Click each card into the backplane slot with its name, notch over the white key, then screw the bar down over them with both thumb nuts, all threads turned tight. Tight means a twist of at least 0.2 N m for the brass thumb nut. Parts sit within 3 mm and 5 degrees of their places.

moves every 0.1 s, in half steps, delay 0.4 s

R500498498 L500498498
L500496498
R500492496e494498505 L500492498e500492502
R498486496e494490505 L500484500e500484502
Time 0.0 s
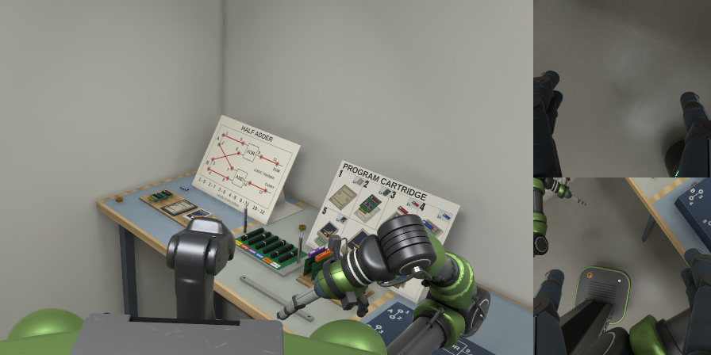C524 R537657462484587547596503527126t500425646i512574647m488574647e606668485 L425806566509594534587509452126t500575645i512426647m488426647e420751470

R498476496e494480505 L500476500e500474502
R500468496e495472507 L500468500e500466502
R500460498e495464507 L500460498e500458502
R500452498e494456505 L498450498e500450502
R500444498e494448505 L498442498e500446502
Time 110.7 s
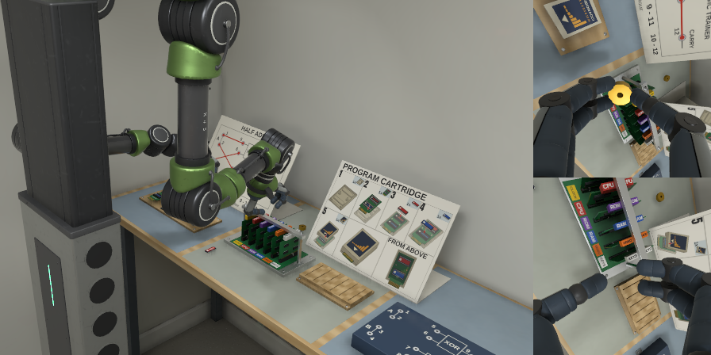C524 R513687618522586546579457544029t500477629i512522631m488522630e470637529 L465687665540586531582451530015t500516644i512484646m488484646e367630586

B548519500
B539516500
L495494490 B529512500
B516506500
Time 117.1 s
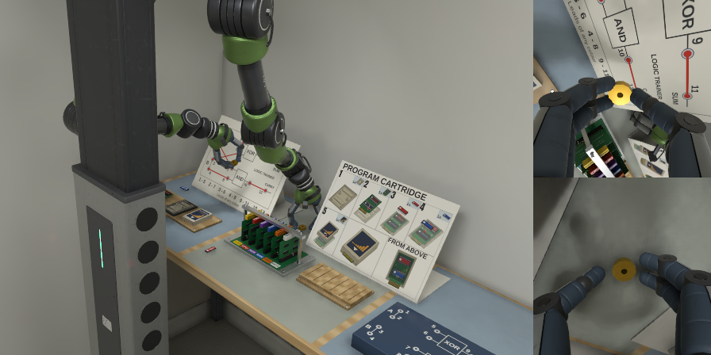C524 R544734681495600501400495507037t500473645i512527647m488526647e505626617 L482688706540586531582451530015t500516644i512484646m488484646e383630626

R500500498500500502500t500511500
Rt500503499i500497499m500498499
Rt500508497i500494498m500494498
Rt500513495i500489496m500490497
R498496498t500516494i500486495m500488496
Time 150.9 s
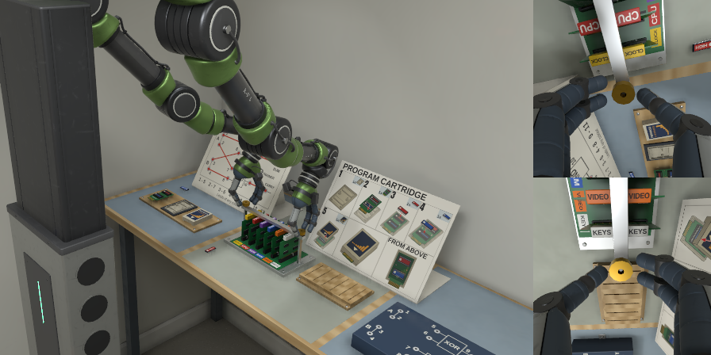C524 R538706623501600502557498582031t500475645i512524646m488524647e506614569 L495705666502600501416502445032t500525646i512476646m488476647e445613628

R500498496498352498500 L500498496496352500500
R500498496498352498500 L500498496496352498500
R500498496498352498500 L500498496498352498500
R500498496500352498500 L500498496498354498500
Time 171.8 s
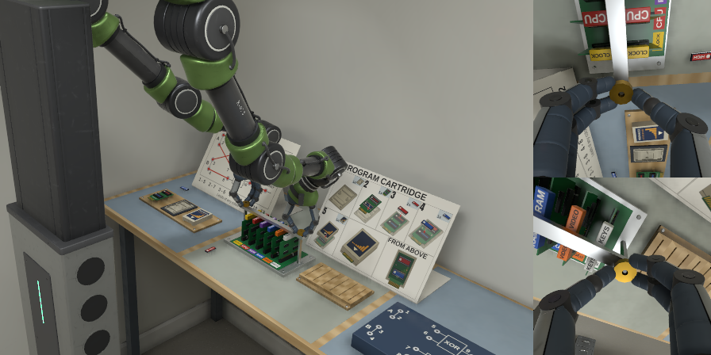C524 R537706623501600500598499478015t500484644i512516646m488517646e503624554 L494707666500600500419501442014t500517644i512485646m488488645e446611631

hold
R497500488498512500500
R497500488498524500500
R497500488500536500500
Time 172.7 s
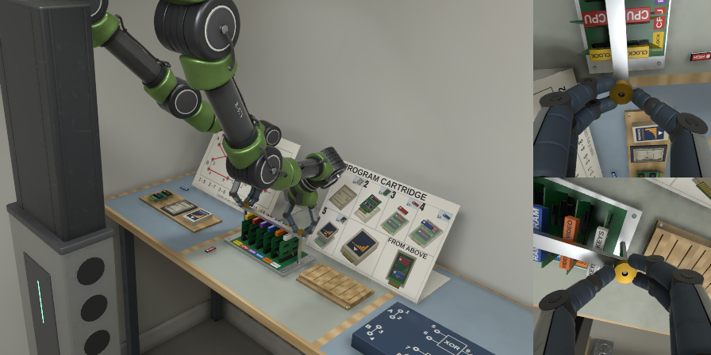C524 R537706624502600500593498463015t500484644i512514646m488518646e501626551 L494707666500600500419500442014t500517644i512485646m488488645e446611630

R493500491500524500500m500484493
Rt500514495i500490496m500485494
Ri500489496
hold
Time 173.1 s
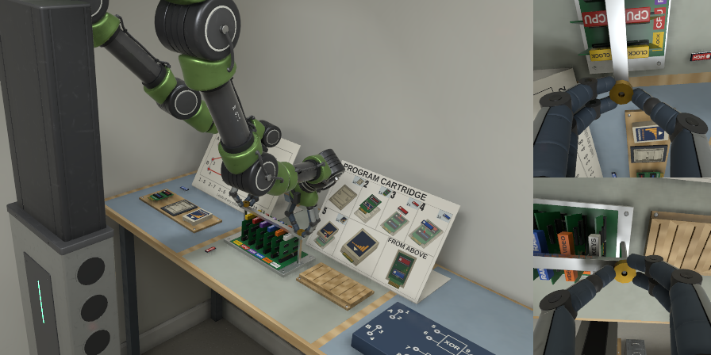C524 R538706623501600499580499440014t500484645i512514646m488517646e498628547 L494707666501600500419501442014t500517644i512485646m488488645e445612630

hold
R495502492500496500500t500510496i500492497m500489496 L503496492500498498500t500482492i500517493m500509496
R497502494500492500500t500504499i500497499m500496499 L502496496500494498500t500494498i500506498m500503499
R497500494498484500500t500499500i500501500m500501500 L500496496500486500500t500501500i500499500m500499500
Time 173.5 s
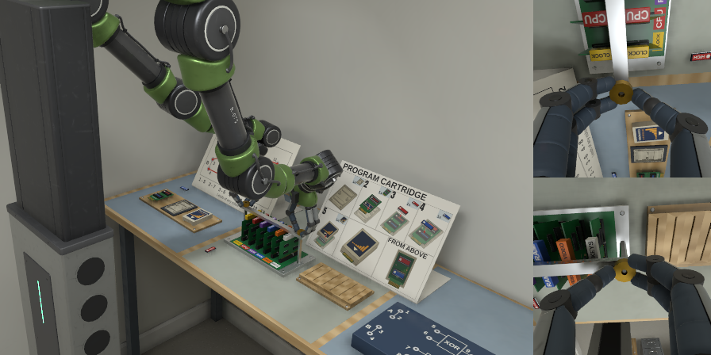C524 R537706623501600500573499432014t500484645i512515646m488516646e496629546 L494707666501600500419501442014t500517644i512485646m488488645e445612630

R497500494498476500500t500498500i500502500m500502500 L500494496500478500500t500502500i500498500m500498500
R498500496498464500500t500497500i500503500m500503500 L500492496500468500500t500502500i500497500m500497500
R498498496500452500500t500496500i500504500m500504500 L500486496500460498500t500503500i500496500m500497500
R498498496500434500500t500494500i500507500m500505500 L498480496503442492500t500507500i500492500m500490500
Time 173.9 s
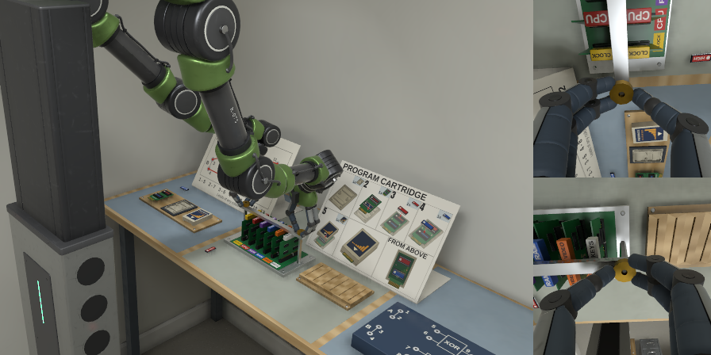C524 R537706623501600500575499434015t500484645i512515646m488517647e497629546 L494707666501600500420501440016t500519644i512484646m488488645e445612631

R500496496500416500500m500504500 L496474496506428483500t500507500m500488500
R498494498500408500500 L487470495509422473500t500503501m500492501
R498494498500410502500i500501500 L475464493514432462500
R498494498498414502500 L463460490519444454500
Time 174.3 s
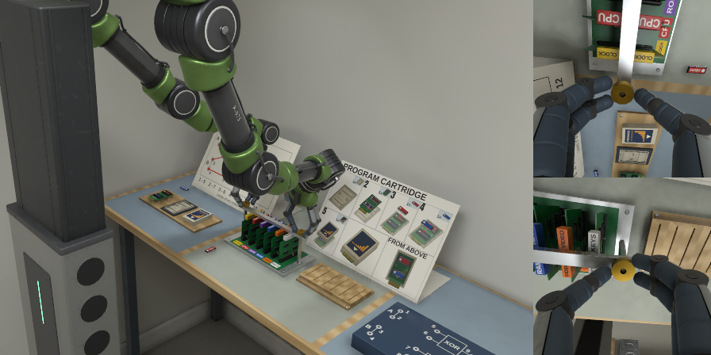C524 R537706623501600499587499450024t500479645i512519646m488520647e499627549 L495706666501600500432501427024t500523645i512480646m488483646e444612631

R498496496498416500500 L452456487523450449500
R498500496498402500500 L426440486520440444500
R500506496500388500500 L398422483514426438500
R500504496498382500500 L379408480503422447500
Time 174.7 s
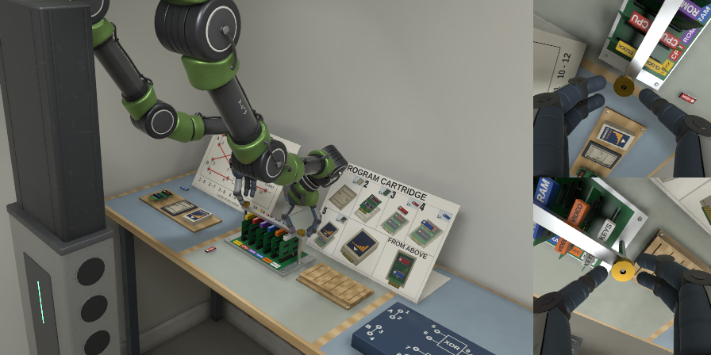C524 R538706623501600500600499497031t500475645i512524646m488523647e503623556 L493701666514599510467514407036t500527645i512475646m488474647e429624623

R498500496498388502500 L379406478492426463500
R498498496498408502500 L402420484488444481500
R500498496498432502500 L428442487487462491500
R500498498500458500500 L459468494
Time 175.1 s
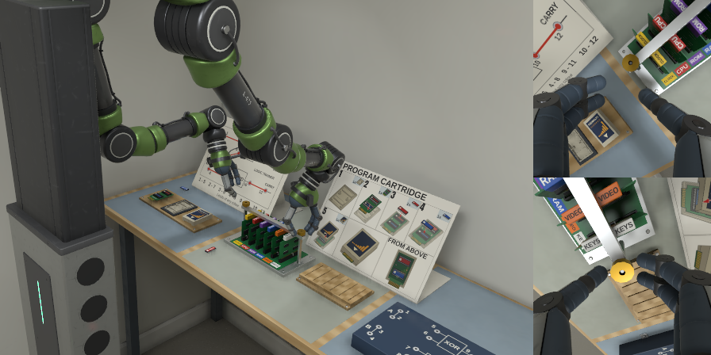C524 R538707623502600501587498549032t500475645i512524646m488524647e507616565 L482692665536589528507528404036t500527646i512474646m488474647e405636605

L479484496496490500500
hold
hold
R498498496 L498498498
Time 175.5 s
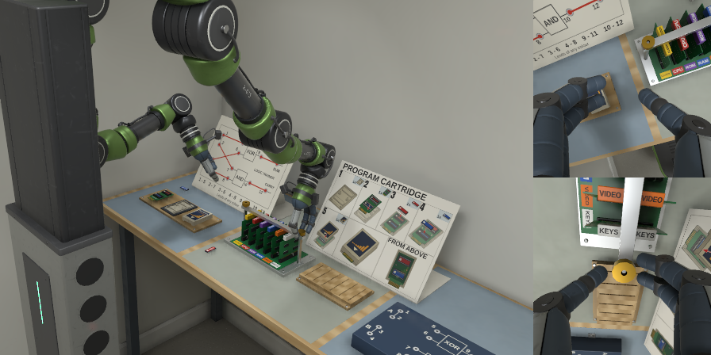C524 R538707622500600500553499585032t500475645i512524646m488524647e507611571 L467679662537586534538519409036t500527646i512474646m488474647e390637589

hold
hold
hold
hold
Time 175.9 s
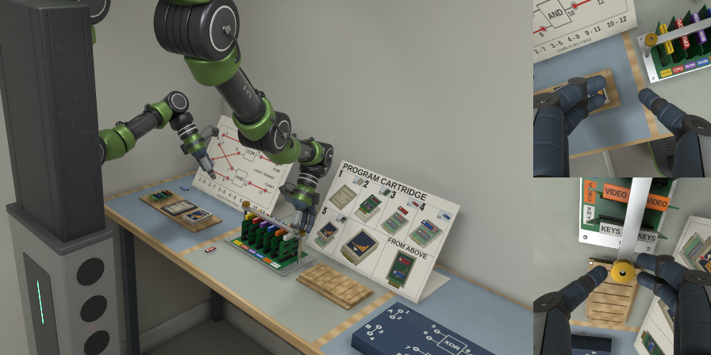C524 R538707623501600501548499588032t500475645i512524646m488524647e506611571 L465678662536587534540519410036t500527646i512474646m488474647e389637588

R502498498 L502500498
hold
hold
hold
hold
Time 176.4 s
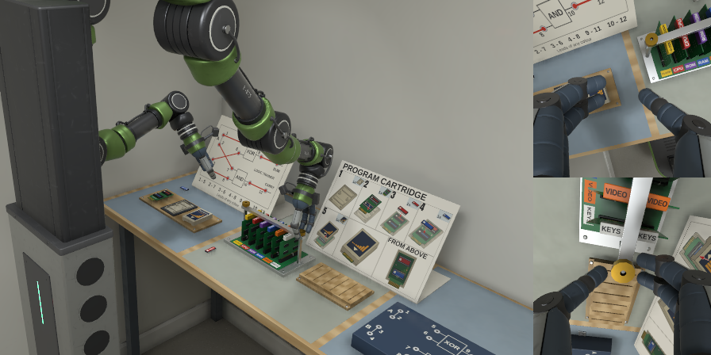C524 R538707623501600501548499588032t500475645i512524646m488524647e506611572 L465678662536587534540519410036t500527646i512474646m488474647e390637588

R498498498t500505500i500492500m500495500
R498500498500502500500i500491500
Rt500505500i500496500m500495500
R498498496500504500500t500505500i500496500m500495500
R498498496500506500500t500506498i500496499m500496499
R498498496500512500500t500516493i500487495m500488495
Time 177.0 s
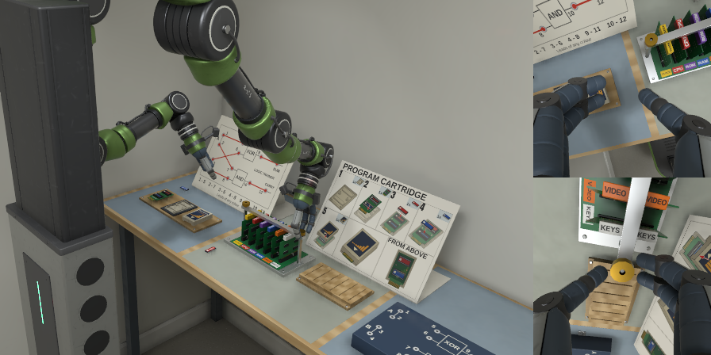C524 R538707623501600501548499588029t500476645i512522646m488523647e506611572 L466679662536587534540519410036t500527646i512474646m488474647e390637588

R500498496500522500500t500523489i500482492m500484493
R500496498500536500500t500520491i500483493m500486494
R500496496500560500500t500520491i500482493m500486495
R500496496500580500500t500522489i500480492m500485494
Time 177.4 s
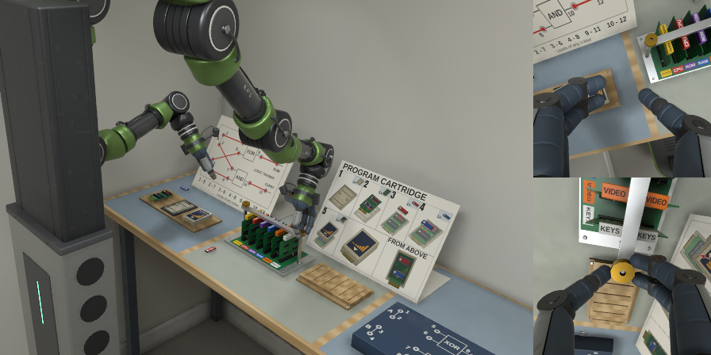C524 R538707623501600500550499587019t500481646i512517647m488517647e507611572 L466679662536587534540519410036t500527646i512474646m488474647e390637588

R499496494500588500500t500525487i500479491m500483492
R501496494500584500500m500481492
R501496492500570500500i500481492
R503496492500554500500i500482492
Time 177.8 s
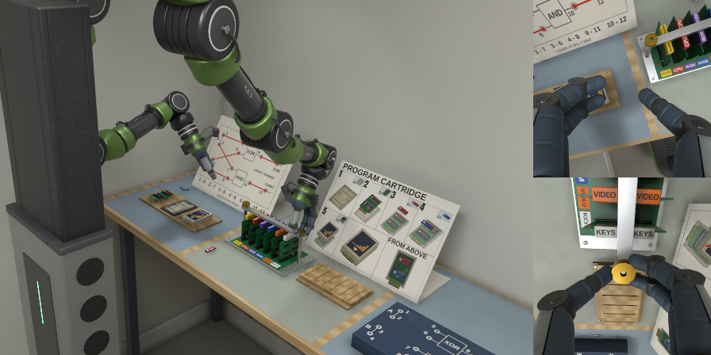C524 R538707623501600500564499577014t500483644i512515646m488514645e507611571 L466679662536587534540519410036t500527646i512474646m488474647e390637588

R503498488500534500500t500524488i500485493m500478490
Rt500522489i500488494
hold
Rt500521491i500489495m500478491
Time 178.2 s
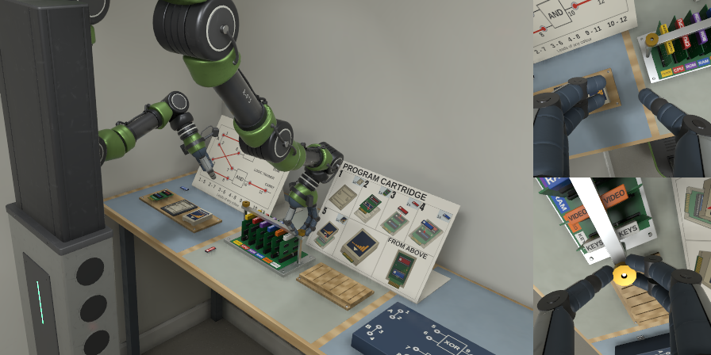C524 R537707623501600500591499542013t500484644i512511645m488517646e507615566 L465679662536587534540518410036t500527646i512474646m488474647e389637588

hold
hold
R501498490498500500500t500511496i500495498m500489496
R501498494498496500500t500500499i500500499m500499500
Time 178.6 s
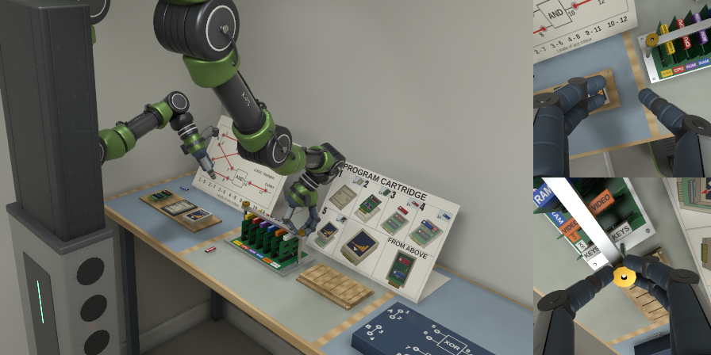C524 R537707624501600501596499529012t500484643i512510645m488517646e507617563 L465679663536587534540518410036t500527646i512474646m488474647e389637588

R502498496498486500500t500499500i500501500m500501500
R502496496500480500500t500498500i500502500m500502500
R501484494500482500500t500497500i500504500m500503500 L500498498
R501472494502490498500t500492500i500513500m500507500
R499466486511498493500t500490501i500515500m500506500
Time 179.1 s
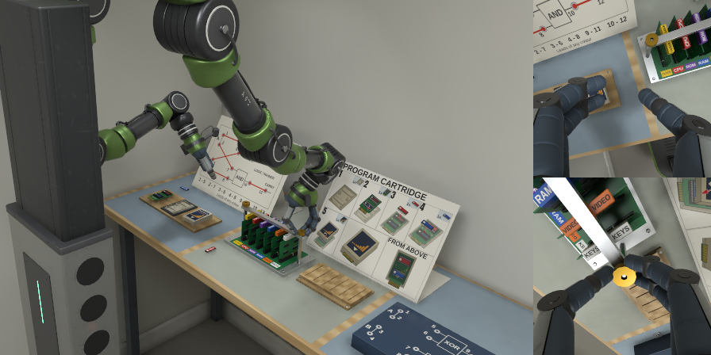C524 R537707624501600500595499530015t500483644i512511645m488519647e507617564 L465679662536587534540519410036t500527646i512474646m488474647e389637588

R496464480523504486500t500493501
R495464472530506481500t500498501i500505501
R494458460540514478500i500500501
R494454444552526474500
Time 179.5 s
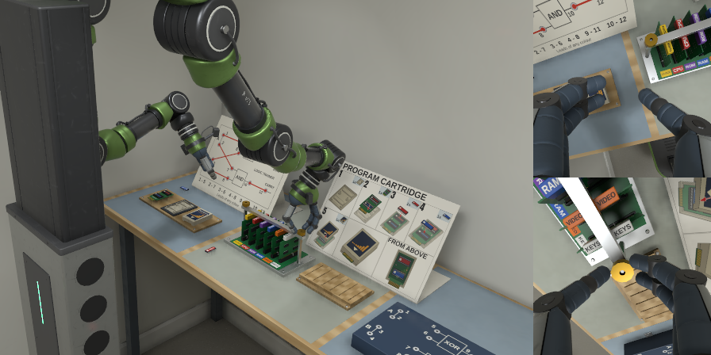C524 R538704623502600502592497538031t500475644i512522646m488524647e506618562 L466679662536587534540519410036t500527646i512474646m488474647e390637588

R495448430560538474500i500499500
R495436412557558484500
R497422398548576501500
R497418394535578512500
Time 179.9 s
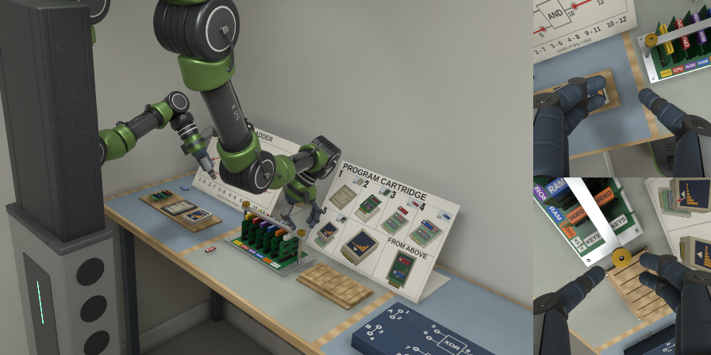C524 R537699620512598518593483532037t500472645i512526647m488526647e497627550 L466679662536587534540519410036t500527646i512474646m488474647e390637588

R498424402526568517500
R498440422516550514500
R500456444509532509500
R500474466504518504500
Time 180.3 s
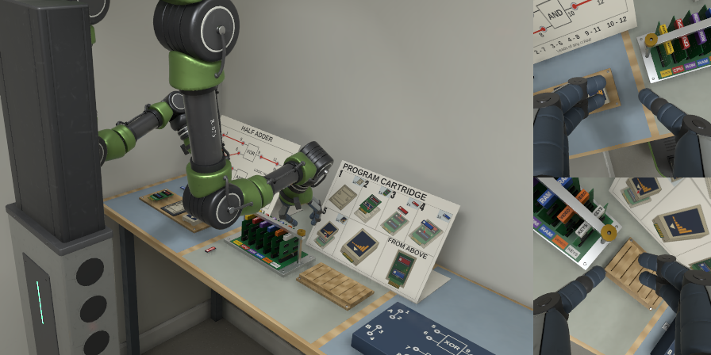C524 R537687604529587539596473488036t500473645i512526647m488526647e477637520 L465678662536587534540519410036t500527646i512474646m488474647e390637588

hold
hold
hold
hold
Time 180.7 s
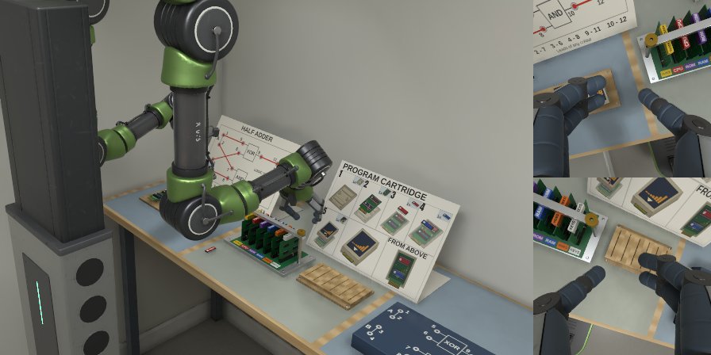C524 R537679594532587538592481467036t500473645i512526647m488526647e470637514 L466679662536587534540519410036t500527646i512474646m488474647e390637588

hold
hold
hold
hold
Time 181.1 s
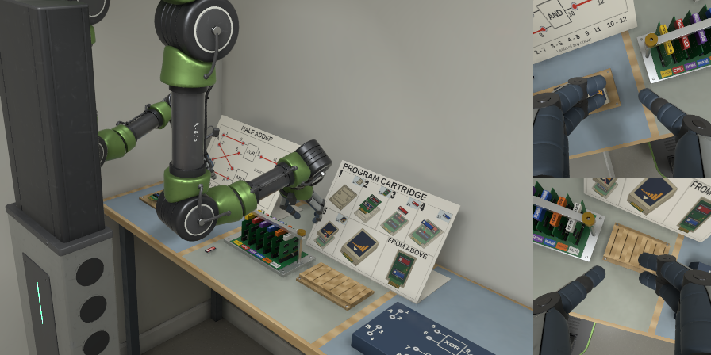C524 R538678593533587538591481464036t500473645i512526647m488526647e468637513 L466679662536587534540519410036t500527646i512474646m488474647e390637588

hold
hold
hold
hold
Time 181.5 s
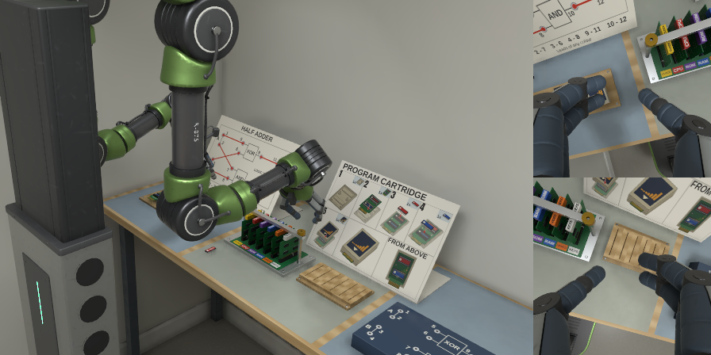C524 R538678593533587538591481464036t500473645i512526647m488526647e468637513 L466679662536587534540519410036t500527646i512474646m488474647e390637588

hold
hold
hold
hold
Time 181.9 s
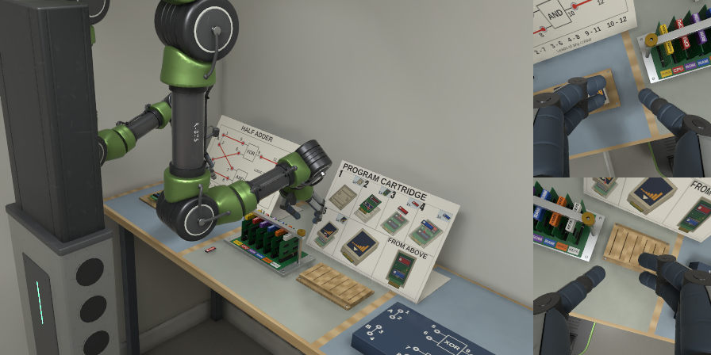C524 R538678593533587538591481464036t500473645i512526647m488526647e468637513 L466679662536587534540519410036t500527646i512474646m488474647e390637588

done
